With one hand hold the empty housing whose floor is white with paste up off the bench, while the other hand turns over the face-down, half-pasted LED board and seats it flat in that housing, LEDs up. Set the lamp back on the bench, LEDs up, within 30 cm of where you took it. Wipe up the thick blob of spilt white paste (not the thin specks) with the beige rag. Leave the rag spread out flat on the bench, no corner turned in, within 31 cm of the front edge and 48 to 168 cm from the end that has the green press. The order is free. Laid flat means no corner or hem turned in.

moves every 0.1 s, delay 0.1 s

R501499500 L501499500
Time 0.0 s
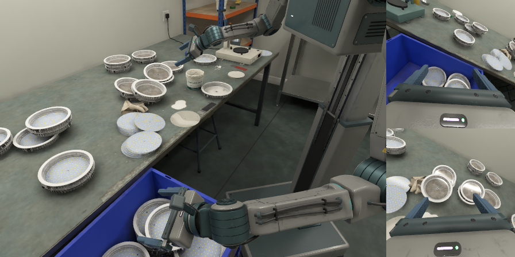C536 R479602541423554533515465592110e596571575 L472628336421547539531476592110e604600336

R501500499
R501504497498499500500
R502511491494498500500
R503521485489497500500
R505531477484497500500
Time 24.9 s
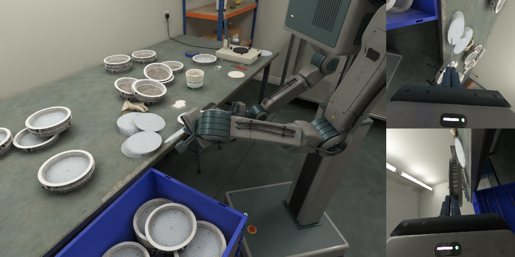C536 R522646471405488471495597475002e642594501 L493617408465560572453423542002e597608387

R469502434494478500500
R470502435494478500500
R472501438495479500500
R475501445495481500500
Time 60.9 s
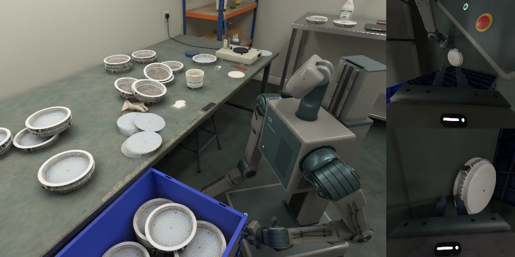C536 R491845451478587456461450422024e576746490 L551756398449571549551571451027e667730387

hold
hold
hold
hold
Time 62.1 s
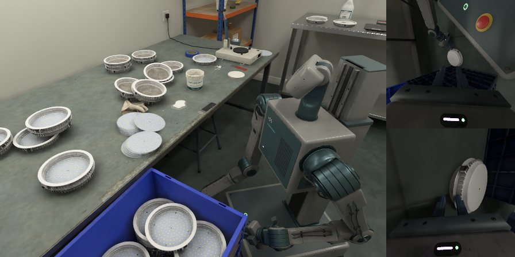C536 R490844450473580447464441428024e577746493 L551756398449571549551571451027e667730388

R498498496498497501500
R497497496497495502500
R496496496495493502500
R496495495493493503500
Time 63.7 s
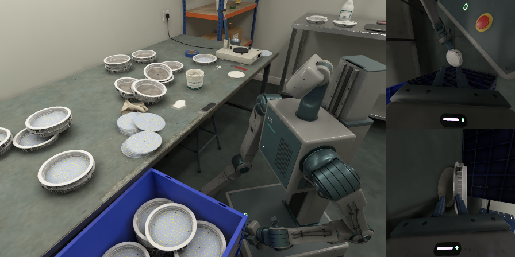C536 R489840447465550421480413454025e567744497 L551756398449571549551571451027e667730388

R497497494493503503500
R498498495496502502500
hold
hold
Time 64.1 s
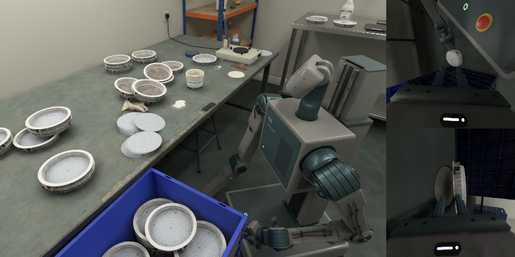C536 R488839447460541418482409463025e563743497 L551756398449571549551571451027e667730388

hold
hold
R498499496500500500474
hold
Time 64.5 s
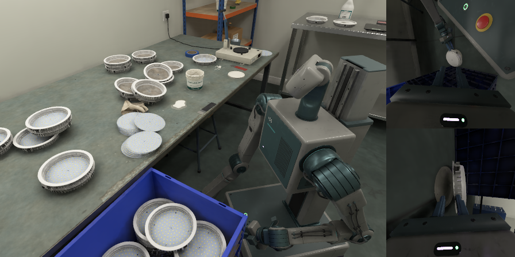C536 R488839447460541418482409463025e563743497 L551756398449571549551571451027e667730388

hold
hold
hold
R499498496
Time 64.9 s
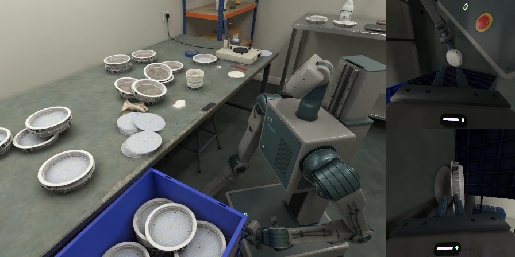C536 R488839446460541418482409463005e563743496 L551756398449571549551571451027e667730388

hold
hold
hold
R499499497
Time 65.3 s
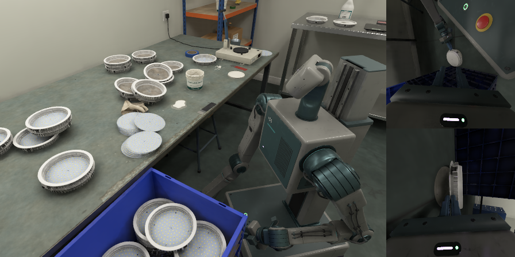C536 R488839447460541418482409463003e563743497 L551756398449571549551571451027e667730388

hold
hold
hold
R499498497
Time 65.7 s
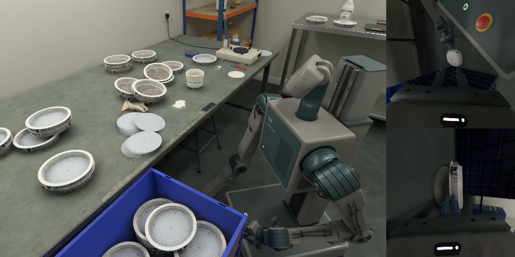C536 R488839446460541418482409463003e563743497 L551756398449571549551571451027e667730388

hold
hold
hold
R499497497
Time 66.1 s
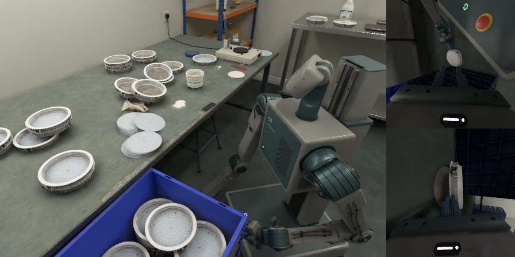C536 R488839446460541418482409463003e563743497 L551756398449571549551571451027e667730388

R499495497
R499491497
R499487497
R499482498500499501500
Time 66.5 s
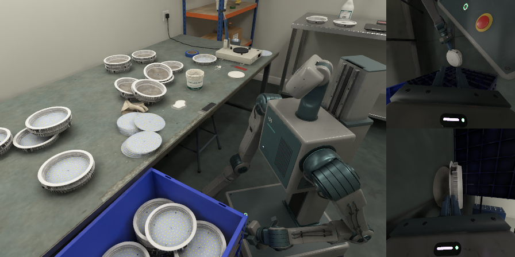C536 R488838446460541418482409463003e565744497 L551756398449571549551571451027e667730388

R500480499
R500477500499498501500
R501477500499498500500
R500474500500498500500
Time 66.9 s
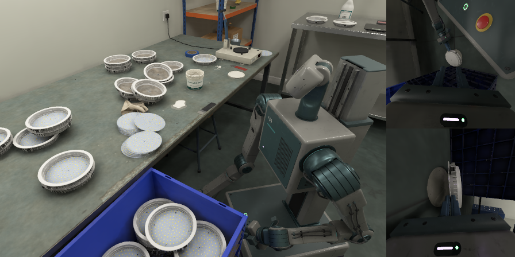C536 R488832446461541418483409462002e572745498 L551756398449571549551571451027e667730388

R501474500502498499500
R501472501504498498500
R502471502507497497500
R503470503510497496500 L500499500
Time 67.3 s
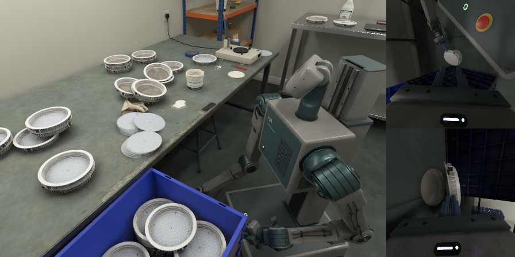C536 R488825446464544418482410460003e579746500 L551756398449571549551571451027e667730388

R503469505512497495500
R505468507514498495500
R507468510515498494500
R511468514517499493500
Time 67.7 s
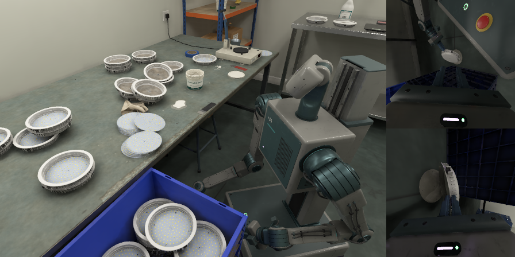C536 R489815447470558424479418446004e589746503 L551756398449571549551571451027e667730388

R514469517518500492500
R516469521520501492500
R518471523520502491500
R513478517515502494500
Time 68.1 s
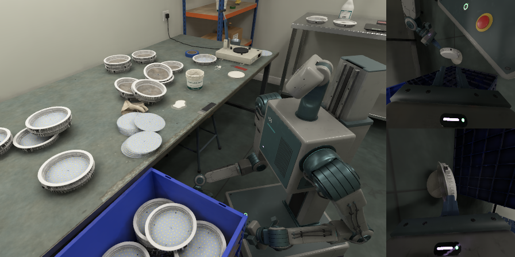C536 R493806452475572435474431433000e594746503 L551756398449571549551571451027e667730388

R508487510509501496500
hold
hold
hold
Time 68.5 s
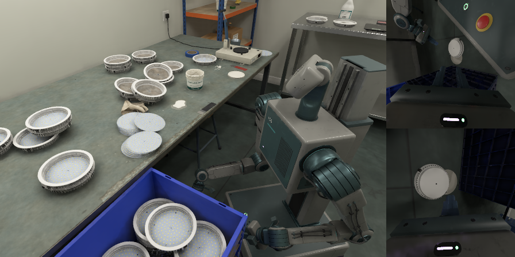C536 R496801456478581446469442425000e597746503 L551756398449571549551571451027e667730388

R499505497
R497513494501499500500
R494527488
R492538483502498499500
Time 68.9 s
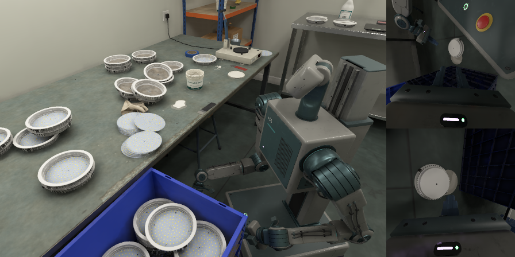C536 R496802456478582446469442424000e596746502 L551756398449571549551571451027e667730388

R490548480502498499500
R489553477503498499500
R489555476503498499500
R489554476503498499500
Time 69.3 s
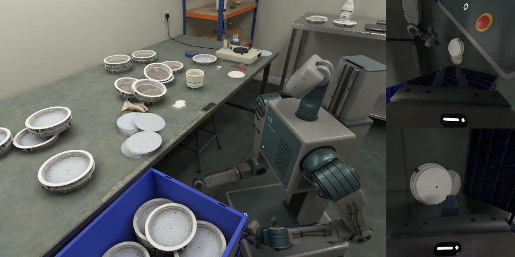C536 R493816450480583448470444423000e590747495 L551756398449571549551571451027e667730388

R490549479503498500500
R492543483502498500500
R495532488
R497523494501499500500
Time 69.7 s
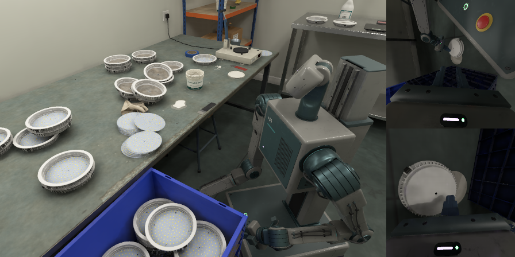C536 R490833443482584449472446420000e579746488 L551756398449571549551571451027e667730388

R499517498
R499513499
R500511500
R499508500
